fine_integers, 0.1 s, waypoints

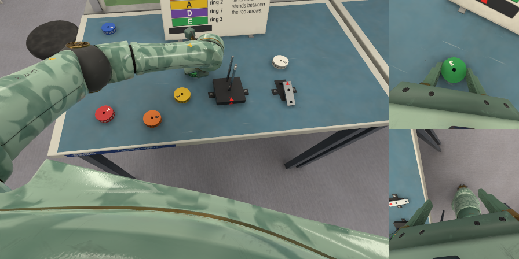R 340 -423 186, 0 0 -100, -84 -54 0, 110. L 615 120 19, 49 28 -83, 50 -87 0, 56. Base. Head 12 64. Camera 123 13 542, 42 9 -90, 22 -98 0
33973,-42283,18648,27536,-15061,7,11000,61483,12024,1888,-27675,-7372,-8565,5601,0,0,0,2174,11212

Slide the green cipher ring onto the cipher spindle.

34026,-42223,18675,27536,-15059,8,11000,61466,11945,1954,-27677,-7372,-8568,2227,-69,-26,2,2174,11212
